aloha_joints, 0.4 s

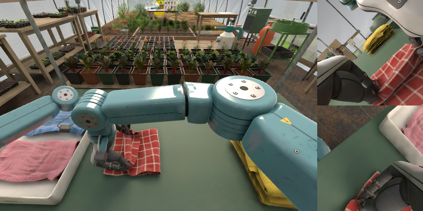R joints 105 -14 -96 77 93 -82 0, 403 109 41, 0 -57 -82, -1 82 -57, 0, tips 14 37 125, 22 49 125, 6 50 126. L joints 76 46 -66 88 123 -60 -67, 536 126 46, 0 -37 -93, -1 93 -37, 0, tips 13 -45 125, 22 -56 127, 3 -45 124. Torso joints 189. Base. Head 0 40. Camera 206 0 450, 77 0 -64, 0 -100 0
[1.323, 0.811, -1.156, 1.529, 2.147, -1.048, -1.167, 0.00, 0.013, -0.045, 0.125, 0.022, -0.056, 0.127, 0.003, -0.045, 0.124, 1.835, -0.237, -1.678, 1.346, 1.617, -1.431, 0.002, 0.00, 0.014, 0.037, 0.125, 0.022, 0.049, 0.125, 0.006, 0.050, 0.126, 0.189, 0.000, 0.000, 0.000, 0.000, 0.699]

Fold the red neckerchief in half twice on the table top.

[1.313, 0.822, -1.150, 1.518, 2.158, -1.062, -1.189, 0.00, 0.019, -0.080, 0.107, 0.018, -0.026, 0.113, 0.005, -0.038, 0.119, 1.789, -0.293, -1.633, 1.257, 1.568, -1.498, -0.019, 0.00, 0.020, 0.073, 0.107, 0.018, 0.029, 0.114, 0.005, 0.036, 0.119, 0.190, 0.000, 0.000, 0.000, 0.000, 0.699]
